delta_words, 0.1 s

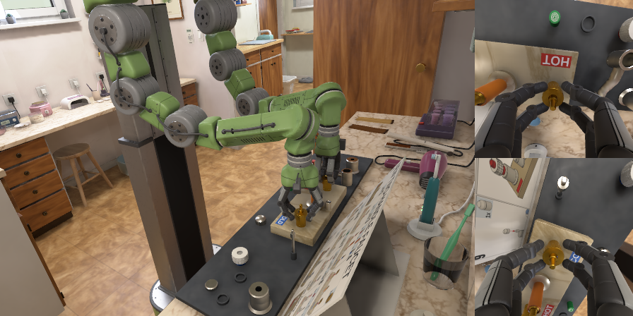R 117 510 690, 0 100 0, -97 0 23, 28, tips 19 -22 147, 18 22 146, -18 22 147, -18 -22 147. L 232 510 857, 0 100 0, 49 0 87, 20, tips 19 19 146, 18 -18 144, -18 -15 144, -18 16 144. Base. Camera 593, -4 43 90, 99 10 0

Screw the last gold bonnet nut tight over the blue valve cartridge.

R up 1 away 1 ccw 28 open 1t499500499i500499500m500500500r500500500 L down 1 away 1 ccw 30 close 1t500500500i500500501m500505498r500500501 B500500500
